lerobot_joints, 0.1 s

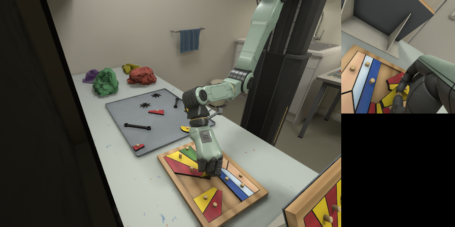R joints -13 20 82 34 -78 -58, 614 254 63, 3 6 -100, 33 94 7, 0, tips 22 42 128, 25 67 131, 8 54 75, -13 51 68. Torso joints 706. Base. Camera 940 547 566, -44 -73 -53, -85 52 -2
{"j1.pos": -13.2, "j2.pos": 20.1, "j3.pos": 81.6, "j4.pos": 33.9, "j5.pos": -78.5, "j6.pos": -57.7, "grip.pos": 0, "thumb_x.pos": 22.0, "thumb_y.pos": 41.7, "thumb_z.pos": 128.1, "index_x.pos": 24.6, "index_y.pos": 67.1, "index_z.pos": 130.5, "middle_x.pos": 8.3, "middle_y.pos": 54.0, "middle_z.pos": 75.4, "ring_x.pos": -13.4, "ring_y.pos": 50.9, "ring_z.pos": 68.0, "t1.pos": 706.0, "forward.pos": 0.0, "left.pos": 0.0, "turn_left.pos": 0.0}

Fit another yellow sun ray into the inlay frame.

{"j1.pos": -17.1, "j2.pos": 26.0, "j3.pos": 72.0, "j4.pos": 36.8, "j5.pos": -78.9, "j6.pos": -64.3, "grip.pos": 0, "thumb_x.pos": 23.3, "thumb_y.pos": 49.7, "thumb_z.pos": 125.0, "index_x.pos": 25.8, "index_y.pos": 59.5, "index_z.pos": 126.2, "middle_x.pos": 8.2, "middle_y.pos": 54.0, "middle_z.pos": 75.3, "ring_x.pos": -13.4, "ring_y.pos": 50.6, "ring_z.pos": 68.3, "t1.pos": 706.0, "forward.pos": 0.1, "left.pos": 0.0, "turn_left.pos": 0.0}
